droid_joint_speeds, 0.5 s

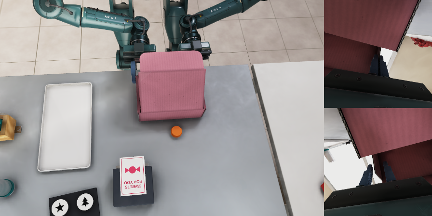R joints 51 24 -104 102 -40 -92 111, 497 -70 905, 100 -6 -5, 6 100 4, 31. L joints 34 36 -84 107 -52 -77 105, 497 132 902, 100 5 -5, -6 100 -6, 2. Torso joints 432. Base. Camera 907 -75 1635, -38 9 -92, 10 99 5

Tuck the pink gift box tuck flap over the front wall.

[-0.06, 0.02, -0.02, 0.10, -0.06, -0.09, -0.04, 0.63, 0.00, 0.02, -0.01, 0.01, -0.02, 0.02, 0.00, 0.97, 0.000, 0.000, 0.000, 0.000]
